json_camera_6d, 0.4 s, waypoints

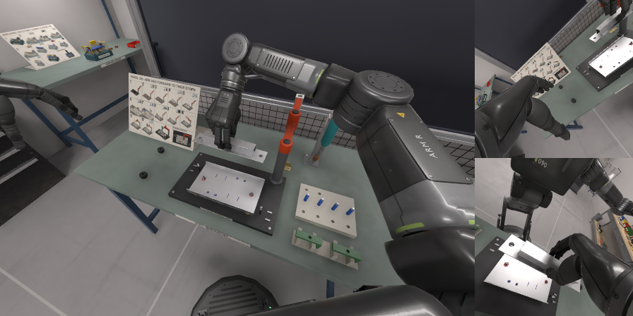R -24 -48 498, 0 68 73, -42 66 -62, 20, tips 14 29 124, 24 63 126, 6 64 125, -10 42 56, -22 42 51. L -427 -68 393, 0 68 74, -44 66 -61, 96, tips 15 12 123, 21 -106 124, 4 -106 125, -13 -107 122, -28 -104 102. Base. Head -9 47. Camera 614, 0 -68 -73
{"right": {"position": [-0.024, -0.048, 0.498], "rotation": [0.909, 0.302, -0.287, -0.416, 0.663, -0.622], "gripper": 0.020, "thumb": [0.014, 0.029, 0.124], "index": [0.024, 0.063, 0.126], "middle": [0.006, 0.064, 0.125], "ring": [-0.010, 0.042, 0.056], "little": [-0.022, 0.042, 0.051]}, "left": {"position": [-0.427, -0.068, 0.393], "rotation": [0.898, 0.325, -0.297, -0.440, 0.660, -0.609], "gripper": 0.096, "thumb": [0.015, 0.012, 0.123], "index": [0.021, -0.106, 0.124], "middle": [0.004, -0.106, 0.125], "ring": [-0.013, -0.107, 0.122], "little": [-0.028, -0.104, 0.102]}, "base": [0.000, 0.000, 0.000], "head": [-0.155, 0.819]}

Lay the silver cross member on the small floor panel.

{"right": {"position": [-0.042, 0.057, 0.611], "rotation": [0.929, 0.274, -0.247, -0.369, 0.681, -0.632], "gripper": 0.005, "thumb": [0.017, 0.057, 0.114], "index": [0.021, 0.048, 0.120], "middle": [0.005, 0.051, 0.119], "ring": [-0.010, 0.043, 0.056], "little": [-0.021, 0.041, 0.052]}, "left": {"position": [-0.426, -0.068, 0.392], "rotation": [0.898, 0.327, -0.296, -0.441, 0.660, -0.609], "gripper": 0.096, "thumb": [0.015, 0.012, 0.123], "index": [0.021, -0.106, 0.124], "middle": [0.004, -0.106, 0.125], "ring": [-0.013, -0.107, 0.122], "little": [-0.028, -0.104, 0.102]}, "base": [0.000, 0.000, 0.000], "head": [-0.155, 0.819]}
